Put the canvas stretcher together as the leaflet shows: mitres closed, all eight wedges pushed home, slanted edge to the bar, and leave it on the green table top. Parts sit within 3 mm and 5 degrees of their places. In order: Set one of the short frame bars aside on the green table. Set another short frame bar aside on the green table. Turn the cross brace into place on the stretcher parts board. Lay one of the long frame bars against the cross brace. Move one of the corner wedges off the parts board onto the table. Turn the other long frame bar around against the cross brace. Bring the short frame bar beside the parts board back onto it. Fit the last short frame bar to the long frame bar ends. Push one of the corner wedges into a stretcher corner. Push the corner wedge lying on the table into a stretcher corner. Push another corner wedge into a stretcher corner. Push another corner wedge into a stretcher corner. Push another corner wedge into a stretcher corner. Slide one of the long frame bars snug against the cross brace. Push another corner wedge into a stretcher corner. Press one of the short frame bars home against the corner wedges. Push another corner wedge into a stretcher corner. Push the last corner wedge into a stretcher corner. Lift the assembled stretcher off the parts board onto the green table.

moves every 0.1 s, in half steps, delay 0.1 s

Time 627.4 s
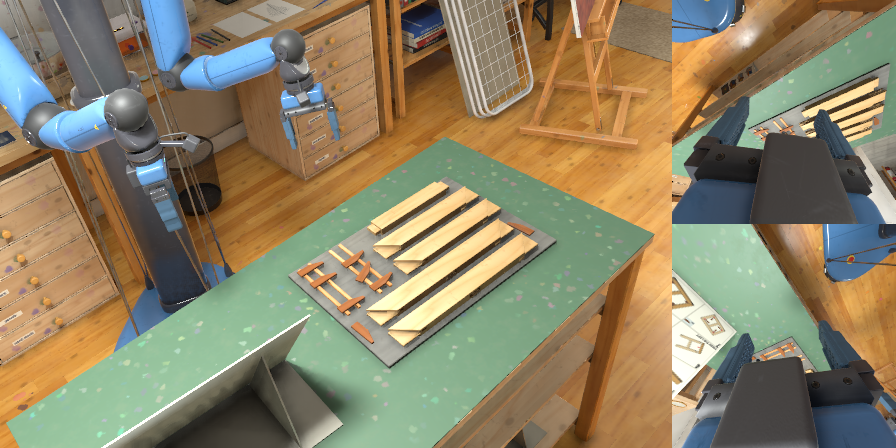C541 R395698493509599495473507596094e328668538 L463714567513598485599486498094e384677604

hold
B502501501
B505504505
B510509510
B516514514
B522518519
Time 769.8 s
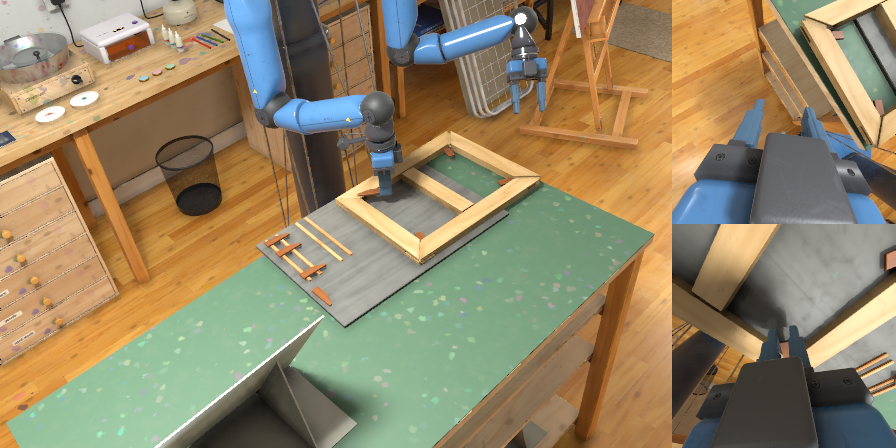C541 R503748560502600501508501400017e437709602 L600738613499579439400500501055e524709664

R512528518500472498500
R495532505500490498500
R492520501
hold
R500500500
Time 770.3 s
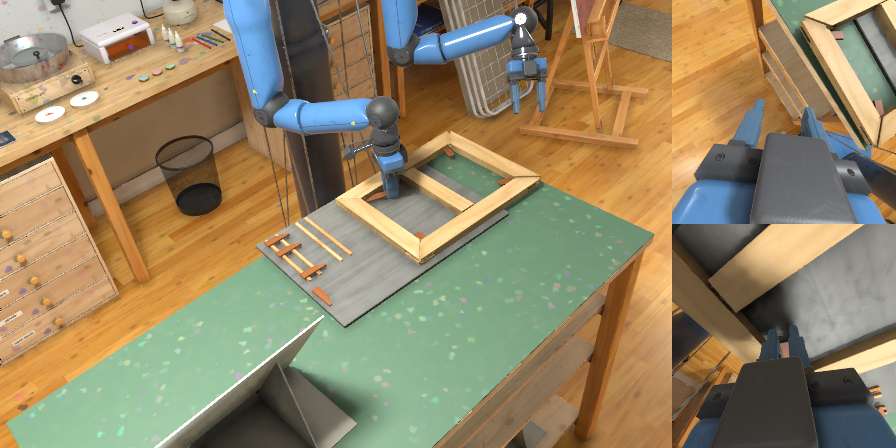C541 R505754564503600502527501404017e436709602 L600738613499579439400500501055e524709664

hold
hold
R496502497500504500509
R493502495500506500500
R493502495
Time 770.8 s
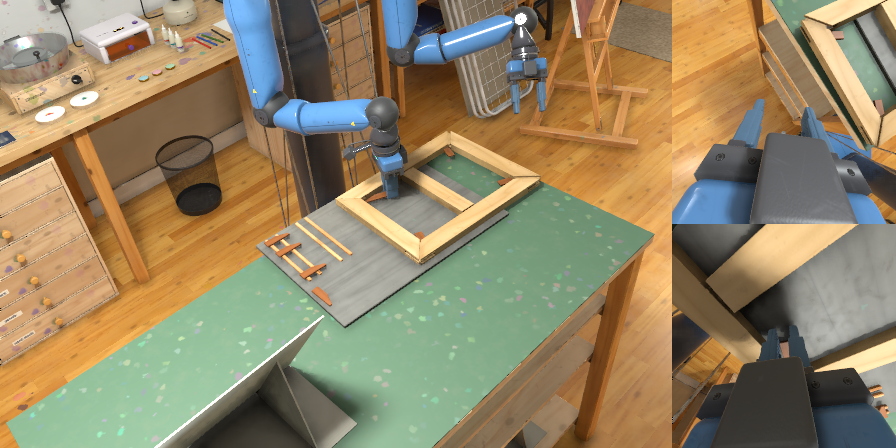C541 R505755563503600502526501403017e435709603 L600738613499579439400500501055e524709664

R495500495
R497498496
R496498497
R496498497
hold
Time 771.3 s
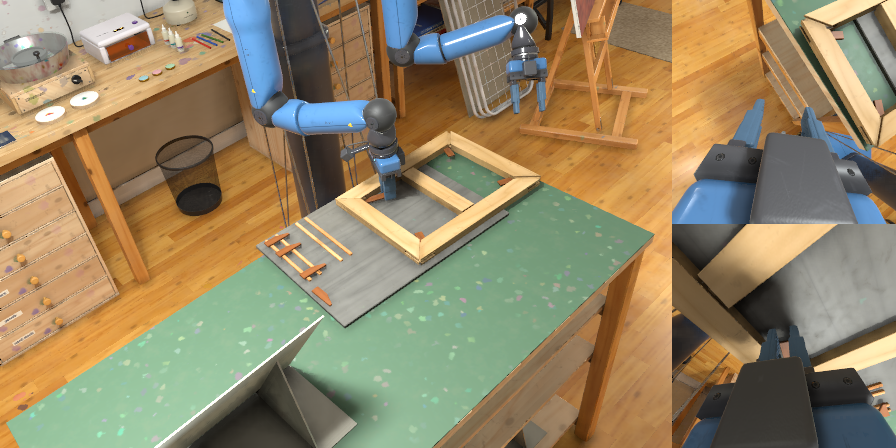C541 R503755562503600502525501403017e435709603 L600738613499579439400500501055e524709664

R498498498
R496498497
R496500497499500504500
R496504499497500506500
hold
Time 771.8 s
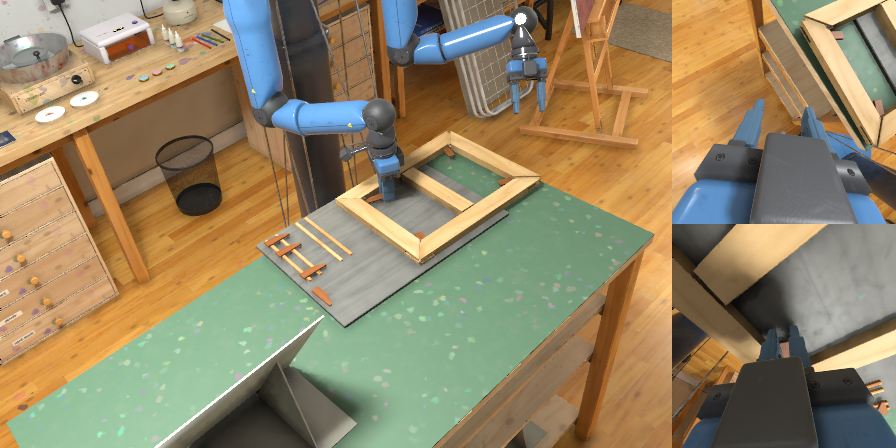C541 R503755561501600501525501403017e435709603 L600738613499579439400500501055e524709664

hold
hold
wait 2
R494500497
R487502492498500502500
R485502492498500502509
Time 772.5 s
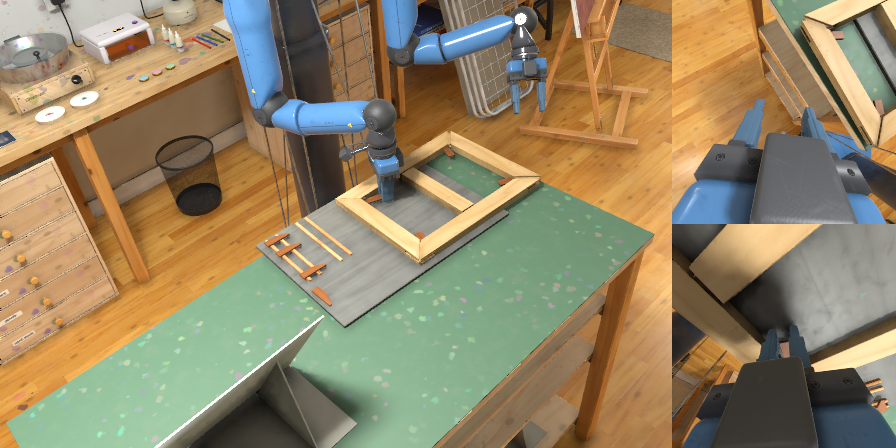C541 R502755561500600501525500403017e435709603 L600738613499579439400500501055e524709664

R487500492
R487498492
R487498492
R493500495
hold
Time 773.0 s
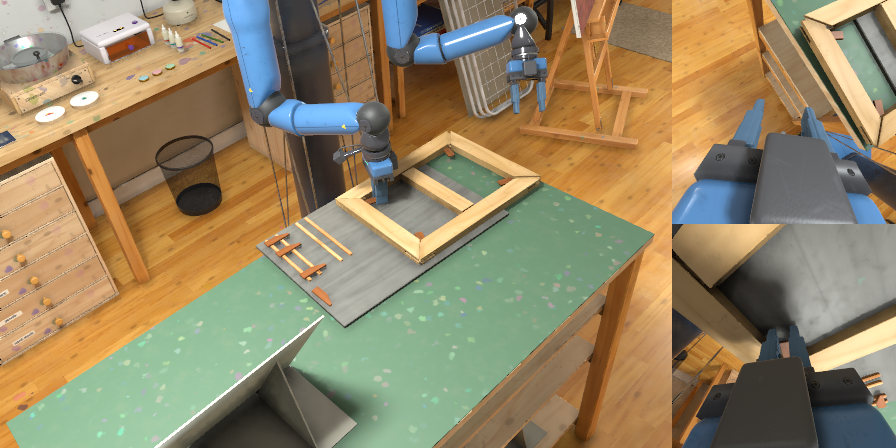C541 R498755559500600500525500403018e433709604 L600738613499579439400500501055e524709664

hold
hold
hold
R500500500500500500510
R500500500500500500503
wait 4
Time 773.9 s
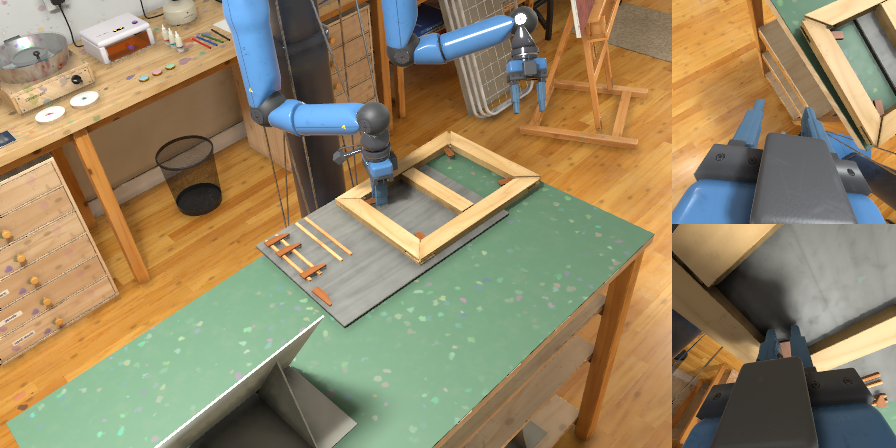C541 R498755559499600500525500403021e433709604 L600738613499579439400500501055e524709664

hold
R504492503500500500503
R506482501500502500500
R499462496500510500500
R484448486500524500500
R456464468500556500500
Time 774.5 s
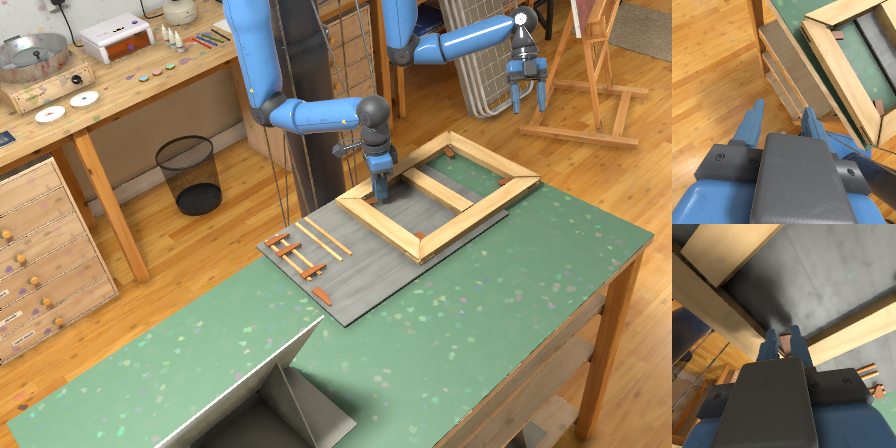C541 R498749558500600500519500402024e434709603 L600738613499579439400500501055e524709664

R430488452500584500500
R419498445500596500500
R417500443500600500500
R419502443500600500500
R419500445500600502500
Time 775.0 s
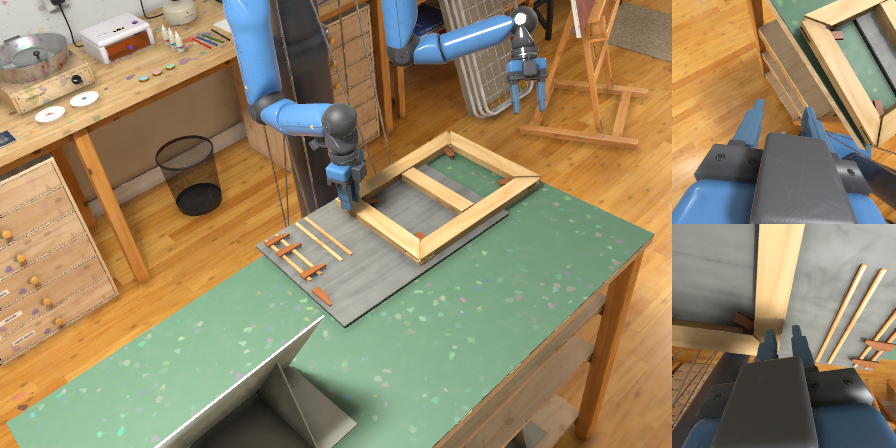C541 R478746544501600501440501420024e432709606 L600738613499579439400500501055e524709664

R419500445500600502500
R419500443498598502500
R417500443498598502500
R417502443500600502500
R417502443500600502500
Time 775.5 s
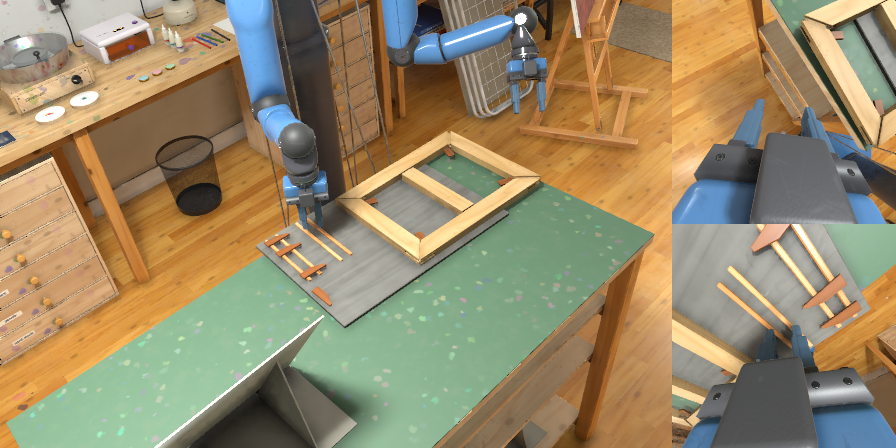C541 R455746529501600500400501502024e435709604 L600738613499579439400500501055e524709664

R419502443500598502500
R423514445500594502500
R430524452500586502500
R457518472500552502500
R485506490
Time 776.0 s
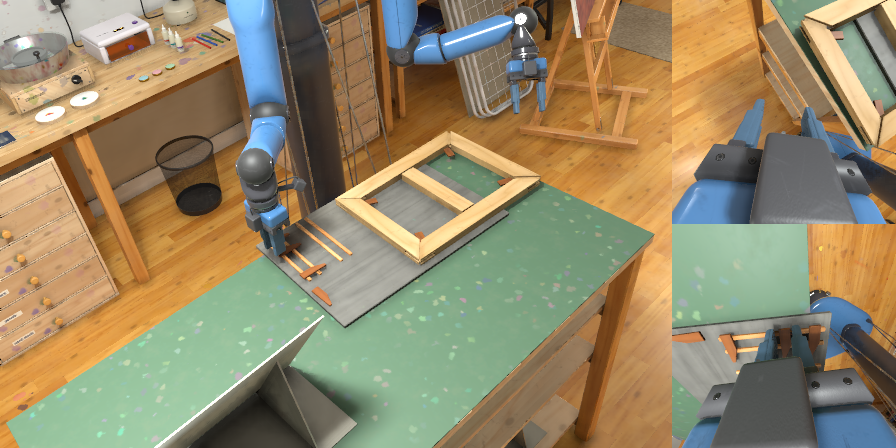C541 R435749515500600501437499577024e435708593 L600738613499579439400500501055e524709664

R498500498498502502500
hold
hold
hold
R500500500
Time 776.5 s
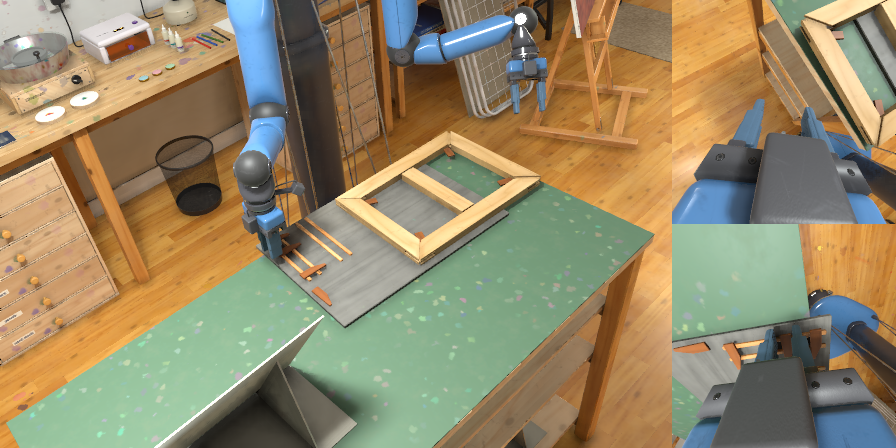C541 R434750515500600500439500579024e435708592 L600738613499579439400500501055e524709664

hold
R500502500
R502510500
R504520503
R504522503
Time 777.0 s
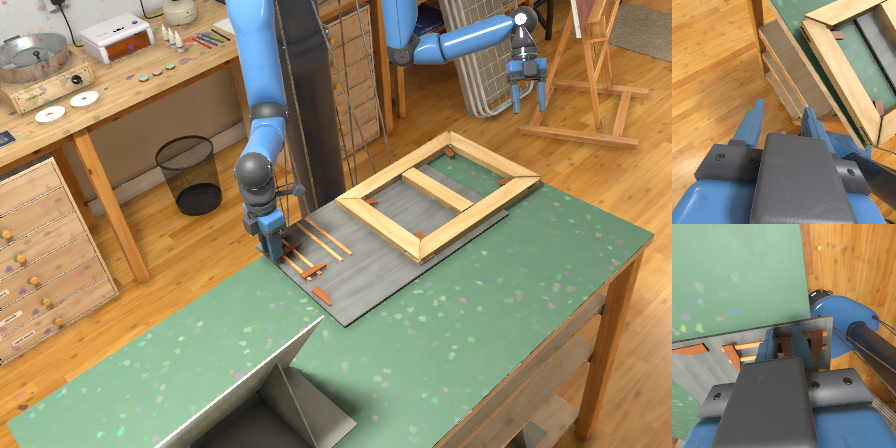C541 R435751515500600500439500579024e435708593 L600738613499579439400500501055e524709664

R500518500
R500510500
hold
hold
R500500500
R500500500500500500497
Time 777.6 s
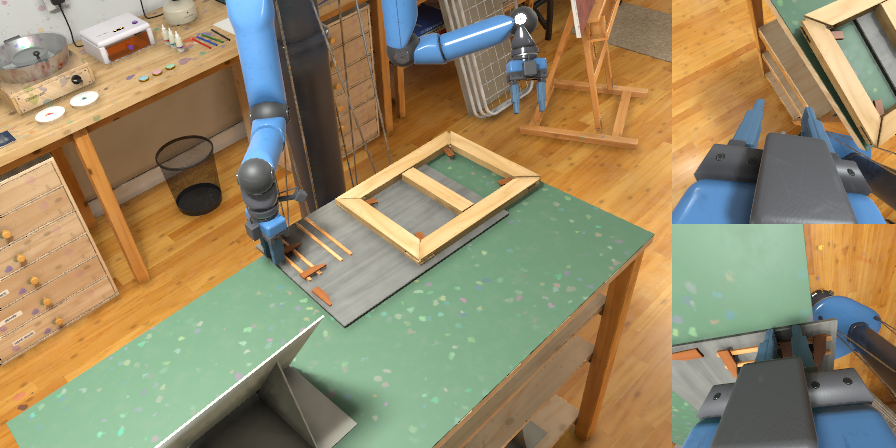C541 R435755515500600500439500579024e435708594 L600738613499579439400500501055e524709664

hold
hold
R500500500500500498497
hold
R500500500500500500497
hold
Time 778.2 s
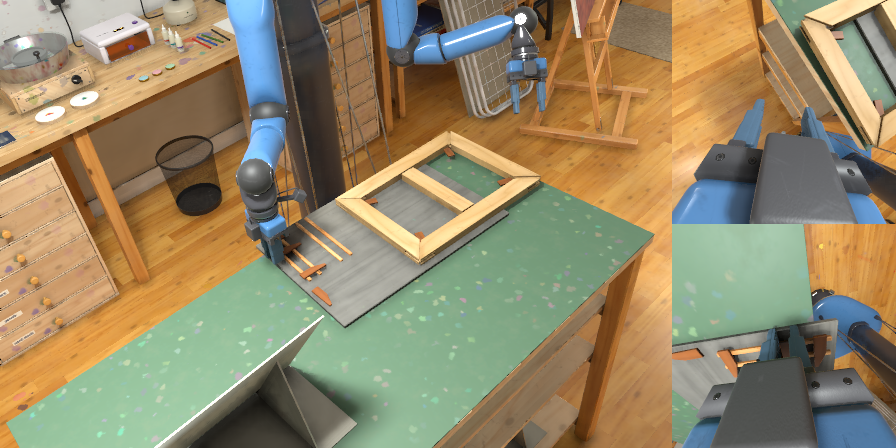C541 R435755515500600500439500579017e435708594 L600738613499579439400500501055e524709664

hold
R500500500500500500496
R500498500500500500508
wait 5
R513474508500488500490
R534452517500472500500
R568464531500446500500
R597488545500424500500
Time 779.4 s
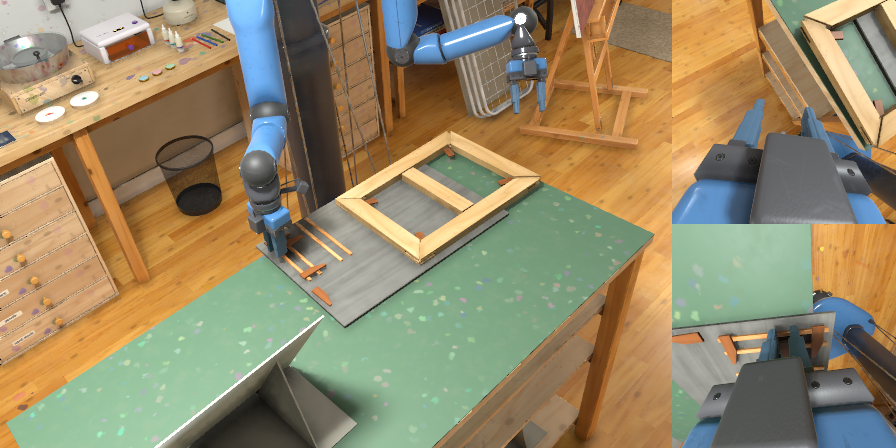C541 R438749516500600500431500572017e435708594 L600738613499579439400500501055e524709664

R607498548498414498500
R608498551498412498500
R610498551498412498500
R611498549500412498500
R609498549500412500500
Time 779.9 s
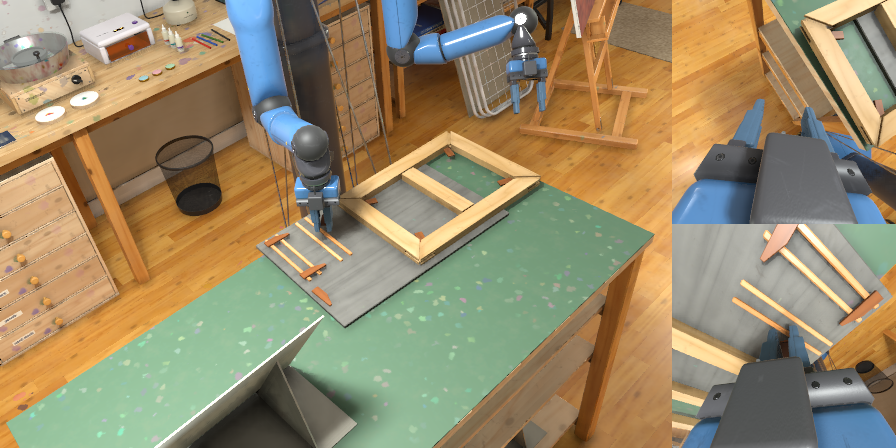C541 R467747530500600498400500501017e436709601 L600738613499579439400500501055e524709664

R609498549498412500500
R611498549498410498500
R607500548500414498500
R583506541500432500500
R555516529498452500500
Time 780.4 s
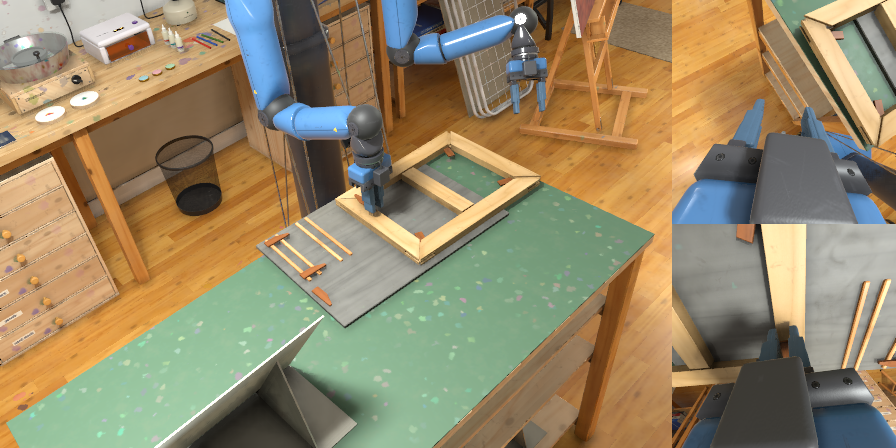C541 R497747543501600498432499426017e440708598 L600738613499579439400500501055e524709664

R522526517500474498500
R499530508
R494520503
R498506500
hold
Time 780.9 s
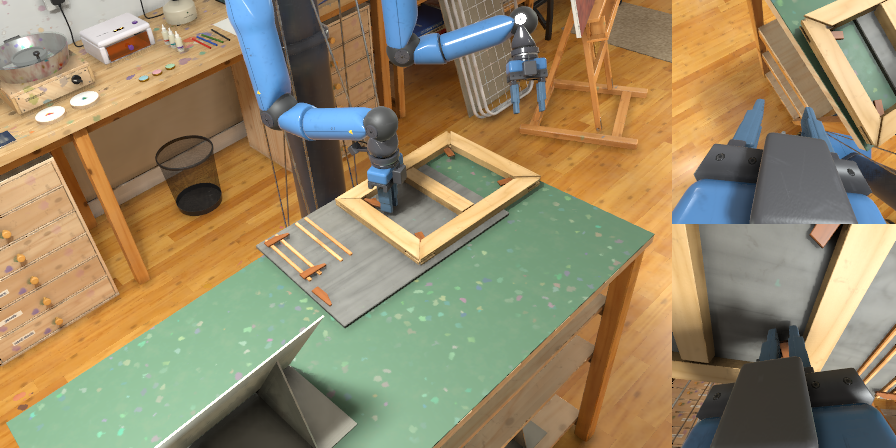C541 R503753548502600498451499413017e441708598 L600738613499579439400500501055e524709664

hold
hold
hold
R497500504498500500509
R495502505
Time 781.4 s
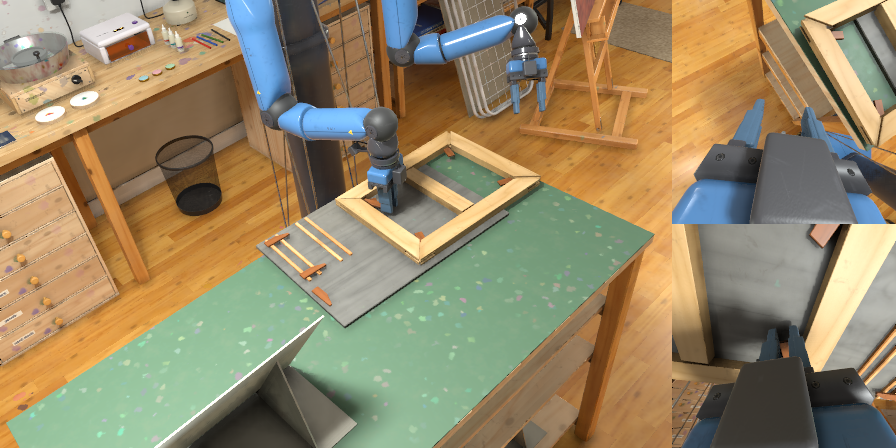C541 R503753548502600498451499413017e441708598 L600738613499579439400500501055e524709664

R493502505
R495500505
R497500504
R498498502
R498498502
